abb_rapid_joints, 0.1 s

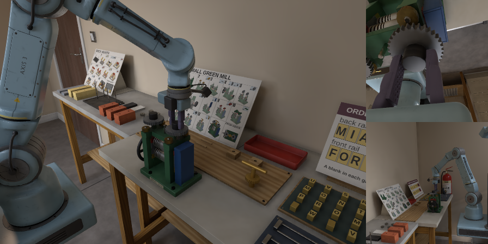R joints 24 15 -8 109 -14 65 131, 436 -217 1068, 1 1 -100, -5 -100 -1, 29. Torso joints 519. Base. Camera 0 -670 1369, 64 64 -42, 71 -71 -1
MoveAbsJ [23.9,15.4,-8.0,109.1,-13.9,65.0,131.4], vmax, fine, tool0;
g_MoveTo 29.0;
Set_torso [519.0];
Set_base [0.0,0.0,0.0];

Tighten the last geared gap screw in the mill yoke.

MoveAbsJ [19.7,15.1,-13.3,109.9,-11.9,65.4,155.0], vmax, fine, tool0;
g_MoveTo 19.3;
Set_base [0.1,0.1,0.0];
